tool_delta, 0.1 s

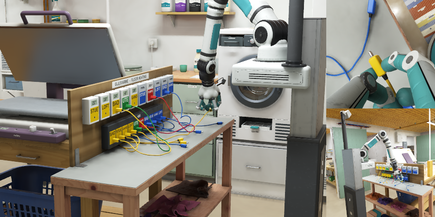R 234 464 2527, 13 91 40, -29 42 -86, 39, tips 0 28 101, 12 -2 143, 16 22 108, -16 22 108, -12 -2 143. Base. Camera 562, 0 18 98, 100 0 0

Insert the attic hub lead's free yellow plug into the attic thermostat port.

R522530462500501500499t500500500i483501489m500500500r500500499l516502490 B500500500
